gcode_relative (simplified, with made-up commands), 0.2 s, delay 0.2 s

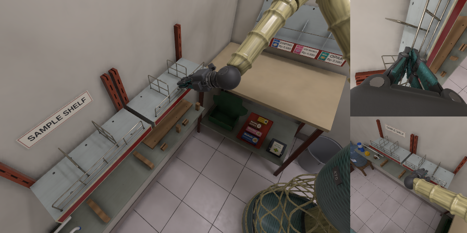R 794 -255 395, 82 -29 -50, -47 18 -87, 3. Base. Camera 617 352 951, 22 -58 -79, -96 -29 -6

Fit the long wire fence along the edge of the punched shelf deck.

G91 G1 X-0.4 Y0.1 Z-0.2 A-0.2 B0.2 C0.0 S18.0
